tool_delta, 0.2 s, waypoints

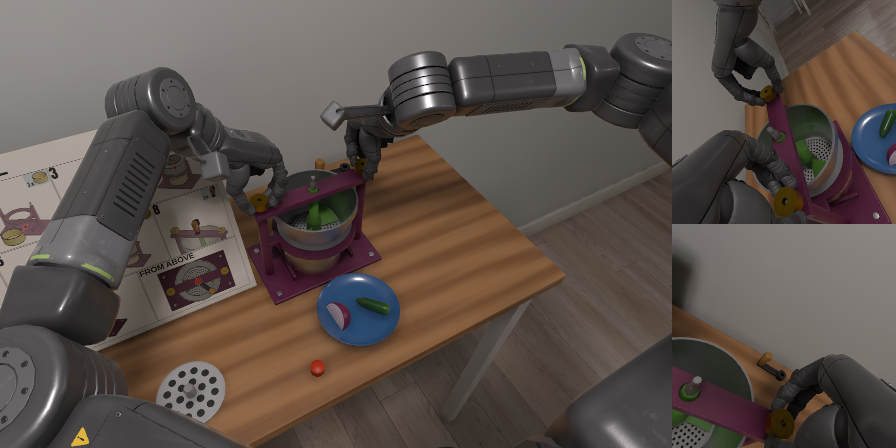R 56 480 555, -1 100 -1, -33 0 94, 20, tips 15 30 124, 24 65 125, 6 64 125, -10 42 57, -21 40 52. L -102 479 470, 0 100 -1, -79 -1 -61, 20, tips 19 -29 124, 23 -64 125, 6 -63 124, -10 -40 58, -21 -40 53. Base. Camera 666, 2 75 67, 100 -2 0

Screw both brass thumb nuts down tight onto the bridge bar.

R501501499500499529485t503515496i499493498m500494498r499501499l500501499 L497500499501500530485t496485496i500506498m500507498r500499499l500500499 B500500500
